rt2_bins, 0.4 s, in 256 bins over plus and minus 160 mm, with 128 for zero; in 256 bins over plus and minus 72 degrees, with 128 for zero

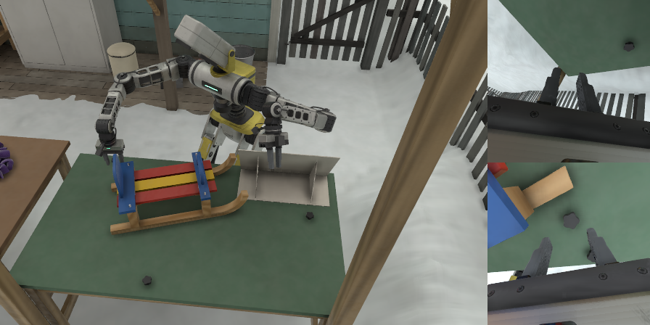R 555 -215 104, 0 0 -100, 61 -79 0, 54. L 308 477 310, 41 40 -82, -90 33 -29, 26. Base. Camera 1222 979 1318, -59 -42 -69, -60 80 2

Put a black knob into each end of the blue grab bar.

0 129 125 118 128 128 128 130 128 128 128 128 128 128 195 128 128 128
